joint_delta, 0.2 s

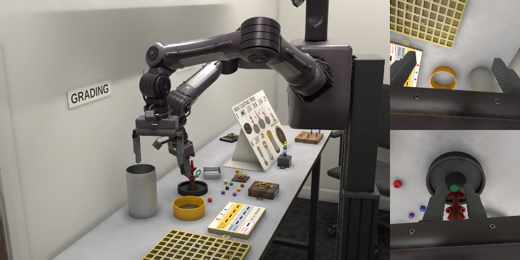R joints 94 -7 -123 61 -71 24 -67, 503 1 81, -14 -12 -98, 70 -72 -1, 28. L joints 141 54 -147 95 -76 26 -150, 485 397 272, -1 0 -100, 100 0 -1, 110. Torso joints 820. Base. Camera 134 1566 696, 20 -94 -27, -98 -20 -2

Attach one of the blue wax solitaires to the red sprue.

R527525530522495511503500 L500500500501500500501500 B500500500
